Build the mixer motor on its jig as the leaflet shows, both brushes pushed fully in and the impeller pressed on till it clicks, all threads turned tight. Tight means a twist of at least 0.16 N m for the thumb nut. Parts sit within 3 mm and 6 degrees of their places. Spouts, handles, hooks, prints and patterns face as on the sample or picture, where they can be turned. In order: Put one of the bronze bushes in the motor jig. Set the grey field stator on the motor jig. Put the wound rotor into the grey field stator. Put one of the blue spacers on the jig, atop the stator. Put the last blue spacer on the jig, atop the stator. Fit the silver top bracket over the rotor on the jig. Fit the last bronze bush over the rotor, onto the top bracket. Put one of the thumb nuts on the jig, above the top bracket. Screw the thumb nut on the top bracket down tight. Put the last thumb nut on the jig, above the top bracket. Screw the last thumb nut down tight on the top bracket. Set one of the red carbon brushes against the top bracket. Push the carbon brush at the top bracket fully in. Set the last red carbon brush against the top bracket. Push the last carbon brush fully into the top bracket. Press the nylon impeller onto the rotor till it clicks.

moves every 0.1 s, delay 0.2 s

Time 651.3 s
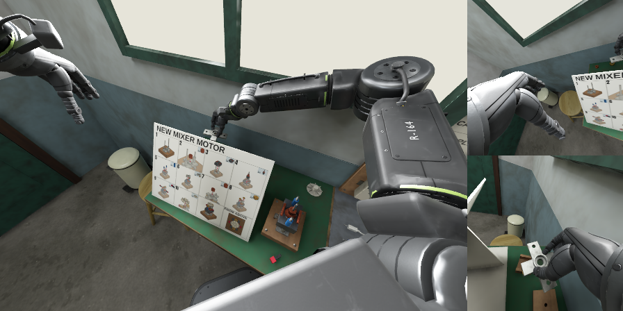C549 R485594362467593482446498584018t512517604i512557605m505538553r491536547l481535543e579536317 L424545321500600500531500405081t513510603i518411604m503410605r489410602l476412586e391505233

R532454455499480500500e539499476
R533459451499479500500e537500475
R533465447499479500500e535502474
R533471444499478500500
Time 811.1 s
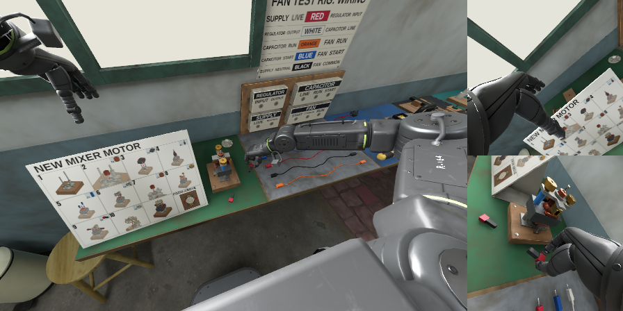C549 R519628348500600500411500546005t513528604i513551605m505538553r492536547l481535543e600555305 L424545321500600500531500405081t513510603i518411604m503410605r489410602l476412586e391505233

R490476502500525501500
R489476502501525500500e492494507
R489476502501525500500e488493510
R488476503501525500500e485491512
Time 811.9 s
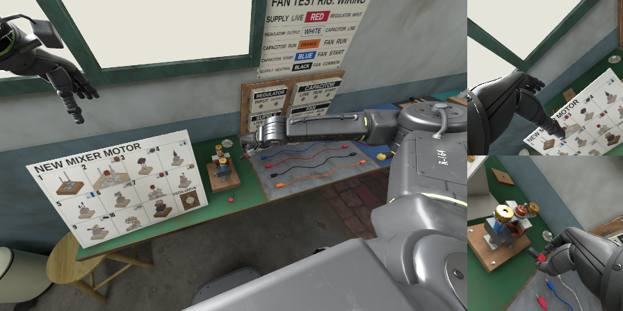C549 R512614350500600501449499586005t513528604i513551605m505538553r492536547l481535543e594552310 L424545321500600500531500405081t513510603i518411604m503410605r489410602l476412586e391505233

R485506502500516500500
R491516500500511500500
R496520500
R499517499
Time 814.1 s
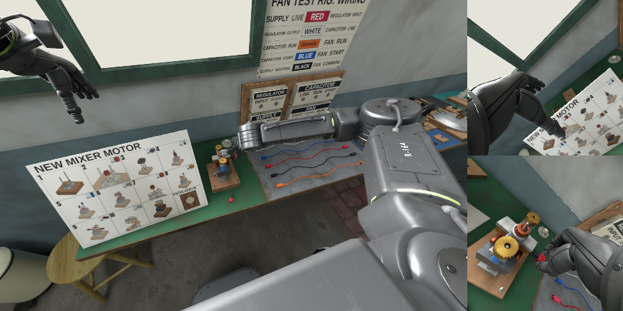C549 R503618351500600500472500596005t513528604i513551605m505538553r492536547l481535543e583555317 L424545321500600500531500405081t513510603i518411604m503410605r489410602l476412586e391505233

R497499498t502517494i502484494
R497499498
Rt502513496i502487496
Rt501504499i501496499
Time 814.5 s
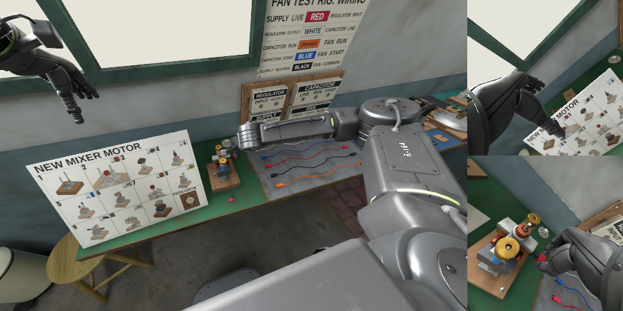C549 R502618351500600500473500596004t512528604i513551605m505538553r492536547l481535543e582555317 L424545321500600500531500405081t513510603i518411604m503410605r489410602l476412586e391505233

Rt500499500i500501500
Rt500498500
Ri500501500
Rt501498500i500502500
Rt501495500i500505500m500500501r500499501l500499501
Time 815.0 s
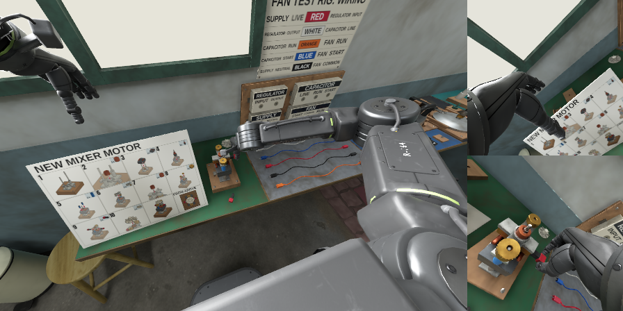C549 R502618351500600500472500596007t512526604i513554605m505538553r492536547l481535543e582555318 L424545321500600500531500405081t513510603i518411604m503410605r489410602l476412586e391505233

R500500499m500501503r500499504l500500502
Rt500496500m500500505r500499503l500499503
Rm500500505r500499506l501498505
R501499499m500499504r500499504l501499503
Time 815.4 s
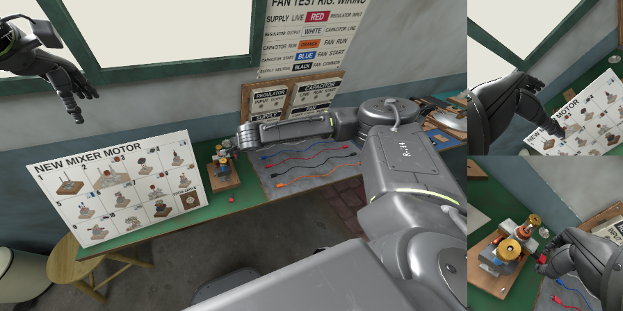C549 R502618351500600500472500596014t513521604i513558605m505538556r492535550l481535545e582555318 L424545321500600500531500405081t513510603i518411604m503410605r489410602l476412586e391505233

R505500499m500500502r500499504e502498500
R509501499500501500500m500500502r500500502l500500501e506498498
R513501498e509498495
R514501495l500500501
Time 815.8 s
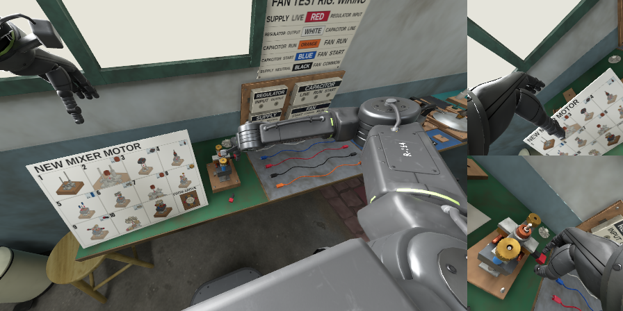C549 R503618351500600500473500596015t513521604i513559605m505538560r492534555l482534548e583554317 L424545321500600500531500405081t513510603i518411604m503410605r489410602l476412586e391505233

R512501491m500500501l500500501
R507500487
R501500488500500501500
R496500491m500499501
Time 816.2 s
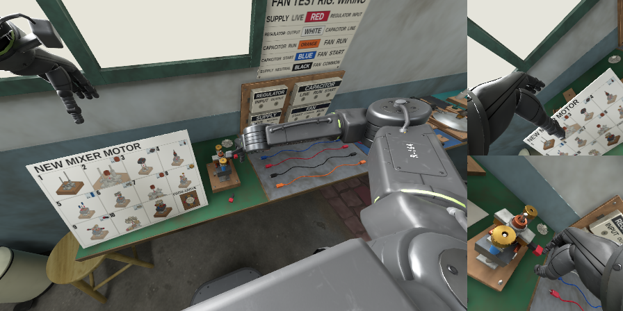C549 R507618349500600500473500596015t513520604i513559605m506538561r492534555l482533549e586555315 L424545321500600500531500405081t513510603i518411604m503410605r489410602l476412586e391505233

R493500494499500502500
R491500496499500503500
R490499496498500504500
R490499496499500504500
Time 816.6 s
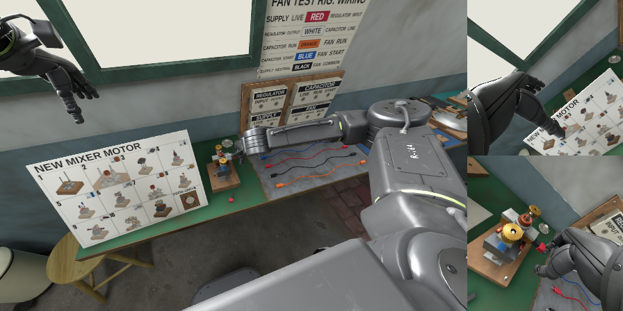C549 R505619346498600500474500596015t513520604i512559605m506537562r492534555l482533549e586555316 L424545321500600500531500405081t513510603i518411604m503410605r489410602l476412586e391505233

R490499496499500504500
R490499496499500504500
R490499496499500505500
R491499496499500504500i501499500
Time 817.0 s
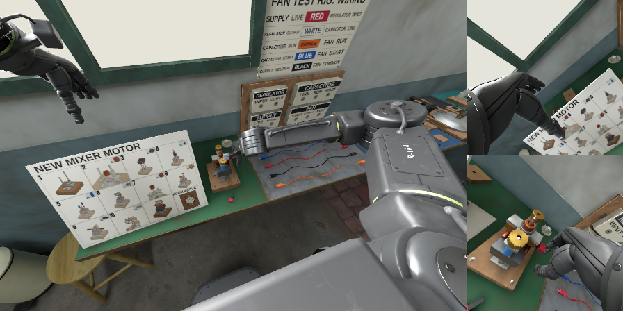C549 R502619346494600498474500597015t513520604i512559605m506537562r492534555l482533549e585556316 L424545321500600500531500405081t513510603i518411604m503410605r489410602l476412586e391505233

R493500497
R494500497499499502500i501498500
hold
hold
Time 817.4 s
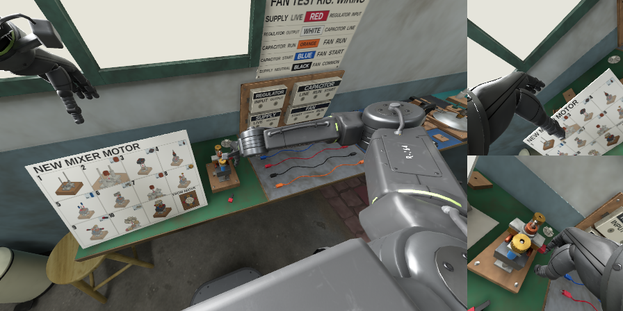C549 R500619345490600497475500597015t513520604i512559605m506537562r492534555l482533549e584557316 L423545321500600500531500405081t513510603i518411604m503410605r489410602l476412586e390505233

hold
Ri502497500
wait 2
R499499499
R503497500
R506491501
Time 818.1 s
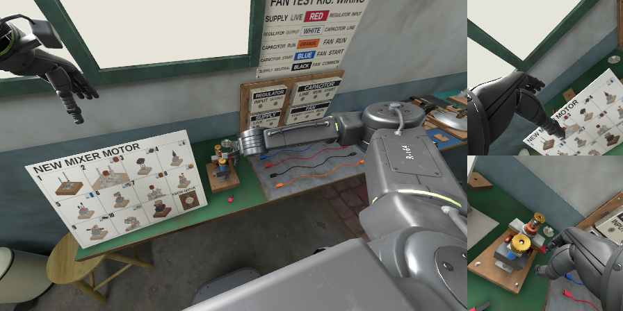C549 R501619345490599497475500597015t513520604i512559605m506537562r492534555l482533549e584557316 L423545321500600500531500405081t513510603i518411604m503410605r489410602l476412586e390505233

R508483501
R507470500e509484495 Le501500501
R505461500e505479496
R502458500501499500500i499501500
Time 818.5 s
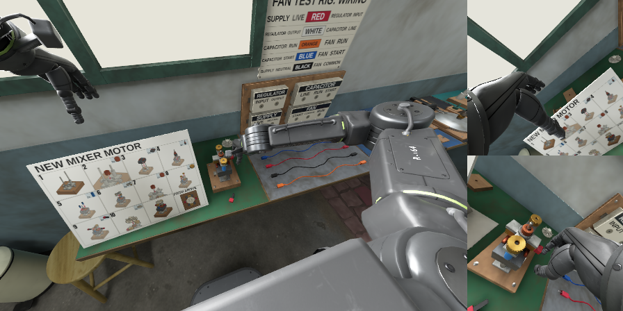C549 R504614346490599497474501597014t513520604i514557605m506537562r492534555l482533549e588554314 L424545321500600500531500405081t513510603i518411604m503410605r489410602l476412586e392505233

R502461499501498500500i499502500
R506473497501495500500
R512487494502492501500
R519504489503487502500
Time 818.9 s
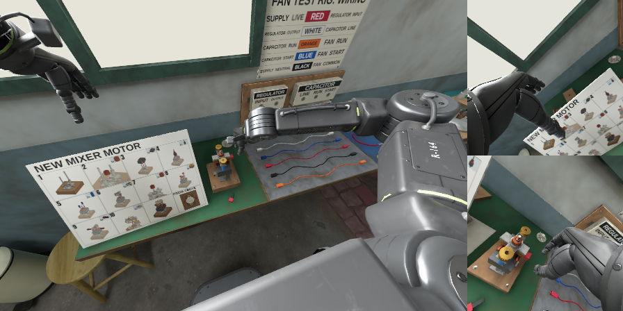C549 R505602346490599498472499596015t513520604i513558605m506537562r492534555l482533549e591548313 L424545321500600500531500405081t513510603i518411604m503410605r489410602l476412586e392505233

R523518483504482503500
R522529478504479504500
R518533474503477504500
R513536471502477503500
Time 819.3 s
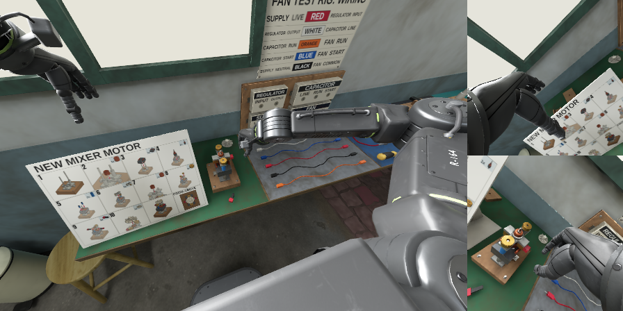C549 R511605342487599499455495589015t513520604i513559605m506537562r492534555l482533549e600552305 L424545321500600500531500405081t513510603i518411604m503410605r489410602l476412586e391505233

R509537469501476503500
R505539468500476502500
R501539467499476502500
R492536467498477501500e494506506
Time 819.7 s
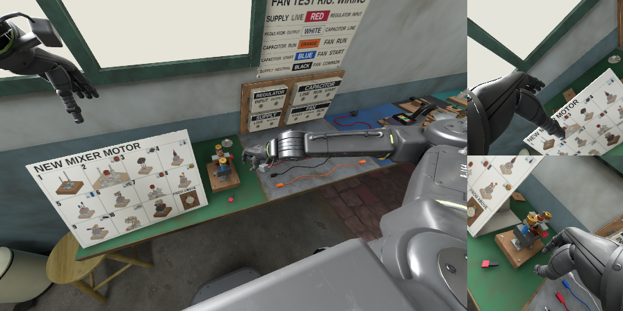C549 R514618332485599497434492574015t513520604i513559605m506537562r492534555l482533549e607557298 L423545321500600500531500405081t513510603i518411604m503410605r489410602l476412586e391505233

R482533468497477500500e484506517
R470527473497477498500e470504530
R461521478496477497500e461502537
R459518483496479496500e454499539
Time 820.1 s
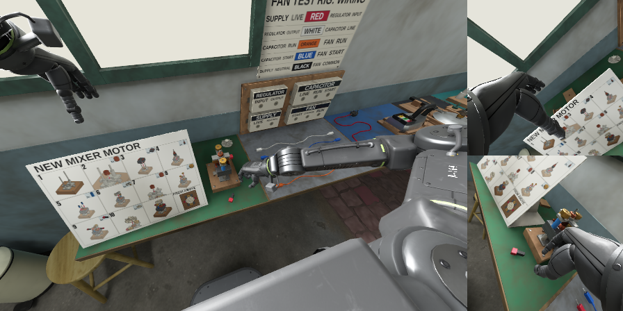C549 R509629322486599491416493554015t513520604i513559605m506537562r492534555l482533549e603559302 L423545321500600500531500405081t513510603i518411604m503410605r489410602l476412586e391505233

R463518487496482496500e454497535
R475518491498487497500
R486517495499492498500
R495512497
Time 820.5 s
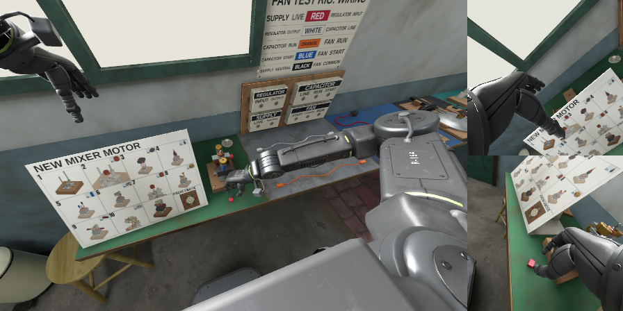C549 R498635318493599484407499535015t513520604i513559605m506537562r492534555l482533549e590559313 L424545321500600500531500405081t513510603i518411604m503410605r489410602l476412586e392505233

hold
hold
hold
hold
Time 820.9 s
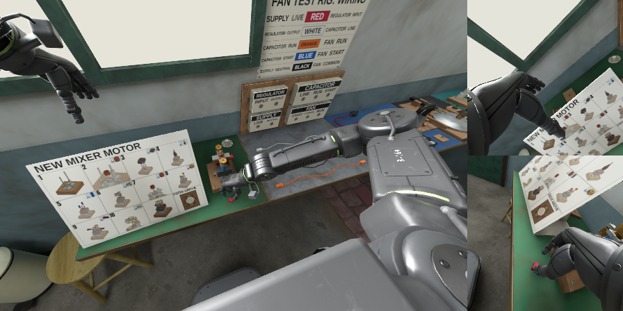C549 R496639317494598484405500532015t513520604i513559605m506537562r492534555l482533549e587560315 L424545321500600500531500405081t513510603i518411604m503410605r489410602l476412586e391505233

R501504500500502500500
R503510501500503500500
R504516501499504500500
R504519500t500502500i500497500l501499501
R502517500500502500500t500504500i500495500
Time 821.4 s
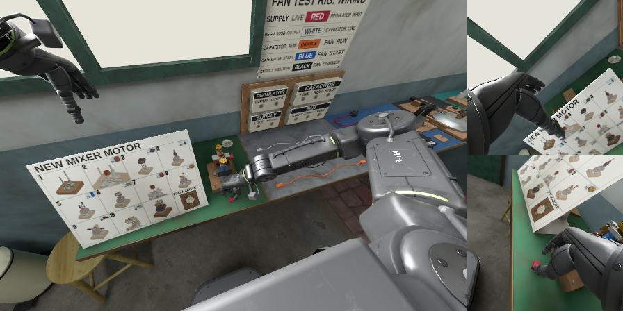C549 R497641318494598484406500535015t513520604i513559605m506537562r492534555l482533549e587563314 L424545321500600500531500405081t513510603i518411604m503410605r489410602l476412586e391505233

R501513500t500504500i500495500
R500508499t500504500i500495500
Rt500503500i500494500
Rt500503500i500494500
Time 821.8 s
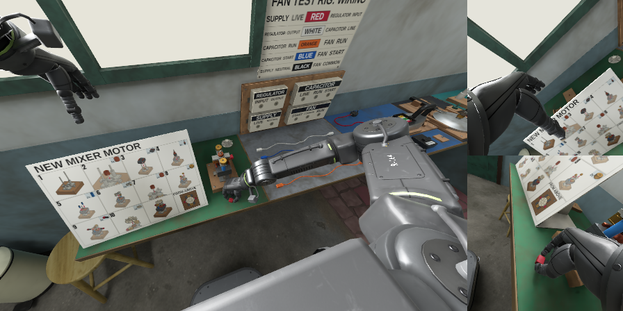C549 R497646318494598483407500536008t513524604i513553606m506537562r492534555l482533550e587566314 L424545321500600500531500405081t513510603i518411604m503410605r489410602l476412586e391505233

Rt500504500i501493500
Rt500501500i501495499
Rt500506498i501492497m500500499r500500499l500500499
Rt501511497i502488495m500500497r500500497l500500498
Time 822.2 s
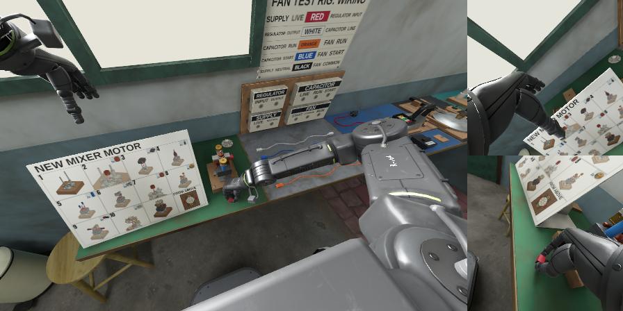C549 R497646318493598484407500536006t513525605i513551607m506537562r492534555l482533550e587566314 L424545321500600500531500405081t513510603i518411604m503410605r489410602l476412586e391505233

Rt501512496i502487495
Ri502486495m500500497l501500498
Rm500500497r500500498l501500498
Rt501511497r500500498
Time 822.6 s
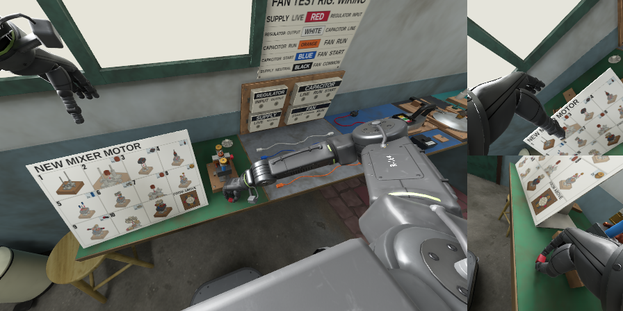C549 R497646318493598484407500536005t513526604i513550606m506537559r492534553l482533548e587566314 L424545321500600500531500405081t513510603i518411604m503410605r489410602l476412586e392505233

Rm500500497r500500498l500500498
R502498499
R502492499m500500498r500500498l500500498
R502479499500501500500m500500498r500500498
R502463498500503500500t501508498i501491497l500501498
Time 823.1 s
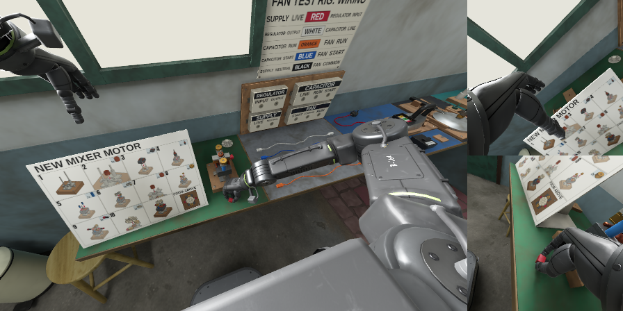C549 R497646318494598484407500536005t513526604i513550606m506537555r492534550l482533546e587566314 L424545321500600500531500405081t513510603i518411604m503410605r489410602l476412586e391505233

R504448498500505500500t501505499i501494499r500501499l500501499e514472494
R508438497500507500500t501506499m500500501l500501500
R511434498500509500500t501507498i501492498r499502500
R513434500500511501500t501509498i501491497l500501500
